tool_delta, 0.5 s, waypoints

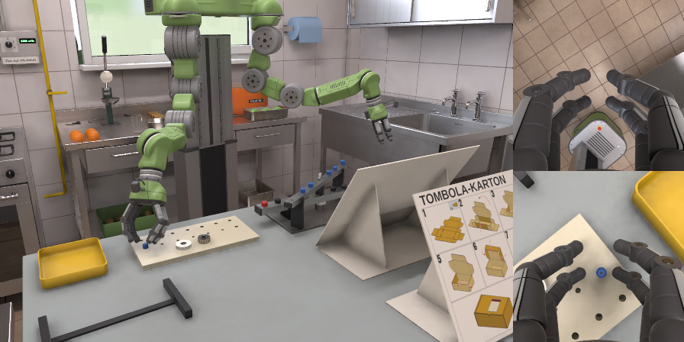R -304 503 998, -8 87 -49, -99 0 17, 34, tips 18 -25 147, 18 25 147, -18 25 146, -18 -24 147. L 526 414 1698, 34 94 -3, -8 -1 -100, 17, tips 18 16 146, 18 -17 147, -18 -16 147, -18 17 147. Base. Camera 554, 0 31 95, 100 1 0

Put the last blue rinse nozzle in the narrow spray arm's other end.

R494502508500500500488t500506499i500494499m500496500r500505500 L500500500500500500503t500502500i500499500m500498500r500501500 B500500500
